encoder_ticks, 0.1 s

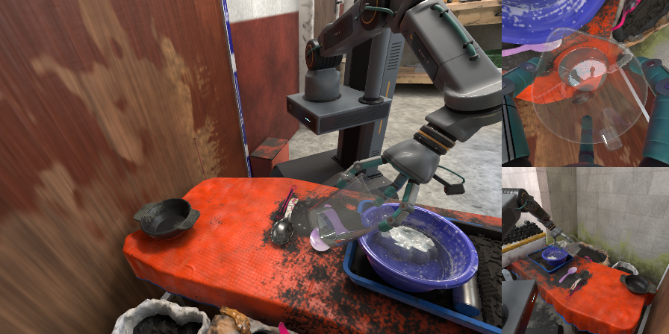R joints -82 63 61 -63 77 64, 292 615 662, 59 -11 -80, 78 33 53, 112, tips 0 -61 148, 56 34 147, -56 35 148. Torso joints 296. Camera 593 921 1024, -16 -83 -54, -96 26 -12
1110,2760,2744,1334,2921,2778,112,0,-61,148,56,34,147,-56,35,148,296

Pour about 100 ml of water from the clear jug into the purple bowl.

1105,2764,2740,1319,2932,2782,97,2,-44,148,13,14,142,-19,25,144,296
